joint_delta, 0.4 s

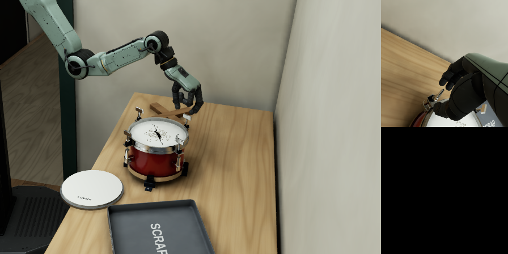R joints 26 33 91 -1 -86 2, 699 -287 1027, 0 0 -100, 88 -47 0, 40, tips 19 26 149, 31 85 150, 8 86 150, -14 49 79. Torso joints 709. Base. Camera 498 -1891 1848, 12 86 -49, 99 -9 9

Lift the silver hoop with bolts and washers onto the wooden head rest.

R542410659525428466501t500500500r500500500 B500500500
